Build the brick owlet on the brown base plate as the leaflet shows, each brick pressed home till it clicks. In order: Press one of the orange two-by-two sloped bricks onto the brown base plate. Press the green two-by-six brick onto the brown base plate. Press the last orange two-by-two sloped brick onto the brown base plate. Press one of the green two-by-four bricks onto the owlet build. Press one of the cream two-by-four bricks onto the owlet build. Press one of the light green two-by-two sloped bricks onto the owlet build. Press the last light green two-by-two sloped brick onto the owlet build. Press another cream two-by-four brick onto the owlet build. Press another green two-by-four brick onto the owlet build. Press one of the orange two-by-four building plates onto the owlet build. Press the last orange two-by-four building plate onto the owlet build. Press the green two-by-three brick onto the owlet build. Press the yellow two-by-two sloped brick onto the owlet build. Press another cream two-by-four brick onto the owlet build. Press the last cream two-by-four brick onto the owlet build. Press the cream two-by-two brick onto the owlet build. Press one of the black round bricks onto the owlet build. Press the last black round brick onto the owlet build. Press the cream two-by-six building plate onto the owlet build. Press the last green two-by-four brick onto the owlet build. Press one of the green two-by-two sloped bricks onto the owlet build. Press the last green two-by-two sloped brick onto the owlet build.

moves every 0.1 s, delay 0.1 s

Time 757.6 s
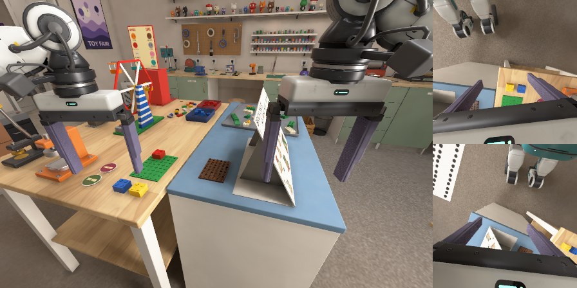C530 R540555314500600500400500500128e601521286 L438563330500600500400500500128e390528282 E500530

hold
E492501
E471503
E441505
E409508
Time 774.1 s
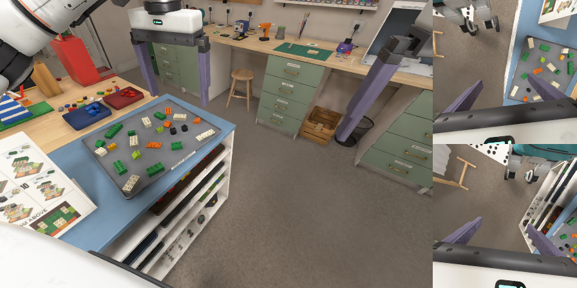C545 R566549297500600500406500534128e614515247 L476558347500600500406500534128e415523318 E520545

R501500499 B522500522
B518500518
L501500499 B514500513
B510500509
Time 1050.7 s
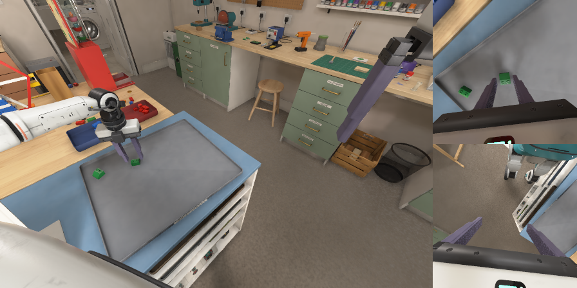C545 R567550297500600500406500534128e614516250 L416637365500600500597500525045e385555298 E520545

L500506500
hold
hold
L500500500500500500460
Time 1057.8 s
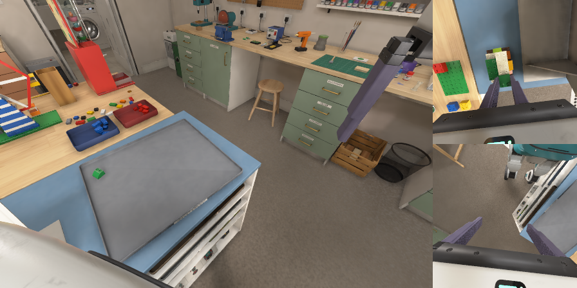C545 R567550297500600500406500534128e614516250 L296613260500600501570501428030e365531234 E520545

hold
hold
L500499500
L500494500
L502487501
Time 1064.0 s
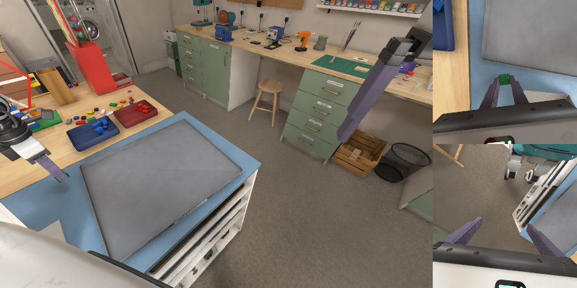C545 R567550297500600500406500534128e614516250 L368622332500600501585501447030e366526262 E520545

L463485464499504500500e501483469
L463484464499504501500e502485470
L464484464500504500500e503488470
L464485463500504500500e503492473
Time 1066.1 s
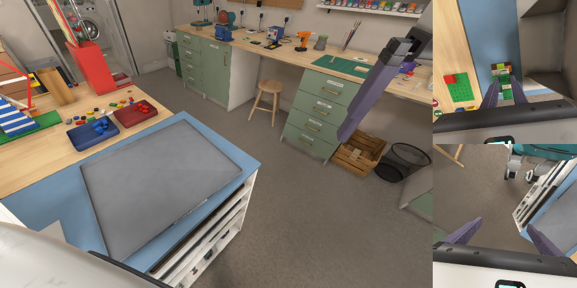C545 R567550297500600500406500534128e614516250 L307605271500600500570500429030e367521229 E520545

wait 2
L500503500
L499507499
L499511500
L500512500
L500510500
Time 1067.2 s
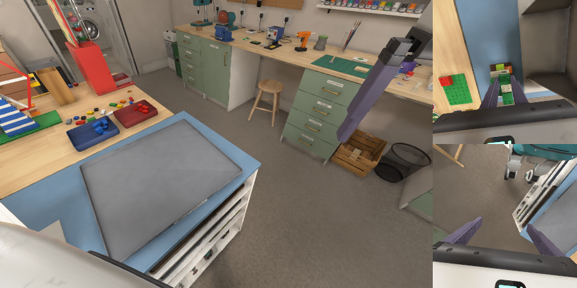C545 R567550297500600500406500534128e614516250 L307612271500600500570500429030e367524230 E520545

L500505500
L500507500
L500509500
hold
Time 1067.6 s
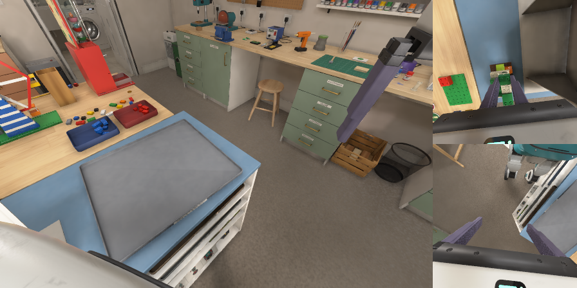C545 R567550297500600500406500534128e614516250 L307612271499600500570501429030e366525230 E520545

hold
L500503500
L500501500500500500515
L500500500500500500512
hold
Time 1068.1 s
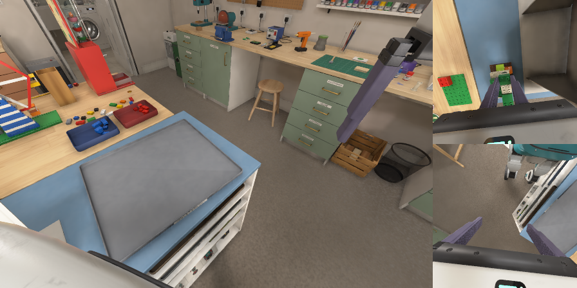C545 R567550297500600500406500534128e614516250 L307613271500600500570500429030e367525230 E520545

hold
L500499500
L500495500
L501489500
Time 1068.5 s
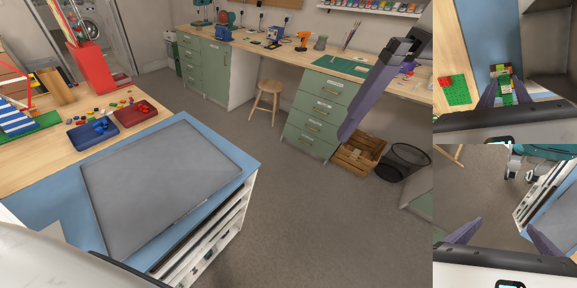C545 R567550297500600500406500534128e614516250 L307613271500600500570500429042e367525230 E520545

L502479504
L504469508
L508463513
L510460518500500499540e503485505
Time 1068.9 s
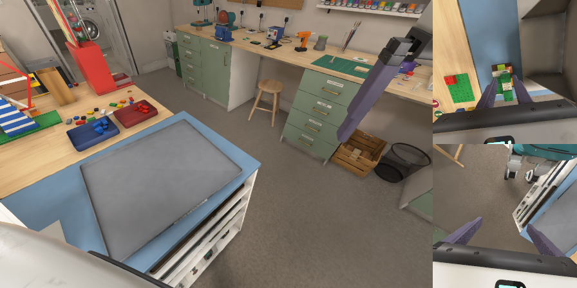C545 R567550297500600500406500534128e614516250 L308604273500600500570501429042e368520230 E520545

L510463519500500499540e502488507
L509468517500500500540e502488507
L508476514500500500540e502490506
L506483510500500500540e501494504
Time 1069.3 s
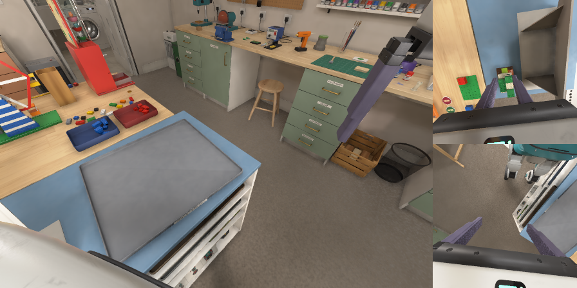C545 R567550297500600500406500534128e614516250 L312587281500600500570500429042e369513232 E520545

L503491505500500500540
L501496502500500499530
hold
L500500500500500500500
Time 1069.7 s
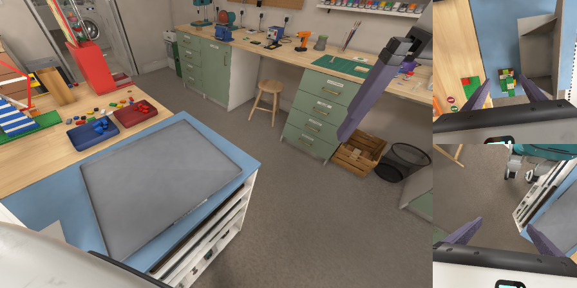C545 R567550297500600500406500534128e614516250 L314583283500600500570500429082e370512233 E520545

hold
hold
hold
hold
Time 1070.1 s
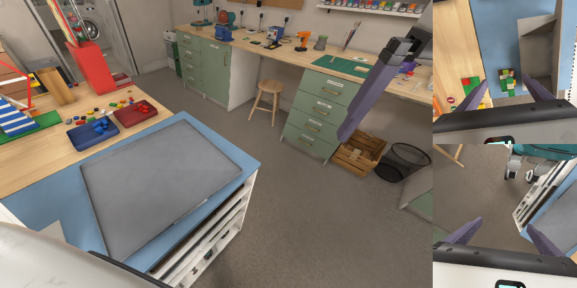C545 R567550297500600500406500534128e614516250 L314582283500600500570500429099e370512233 E520545

hold
hold
hold
hold
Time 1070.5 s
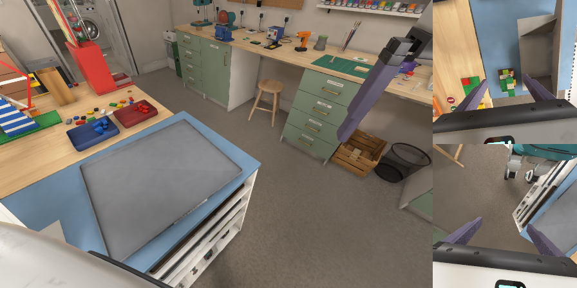C545 R567550297500600500406500534128e614516250 L314582283500600500570500429100e370512233 E520545

hold
hold
hold
hold
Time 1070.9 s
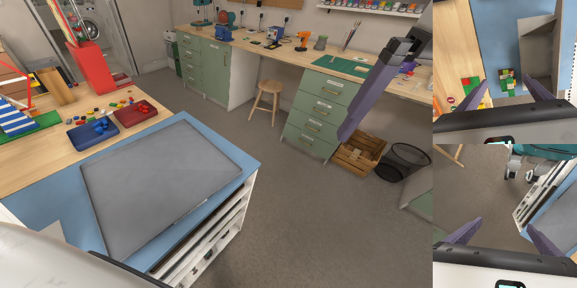C545 R567550297500600500406500534128e614516250 L314582283500600500570500429100e370512233 E520545

done
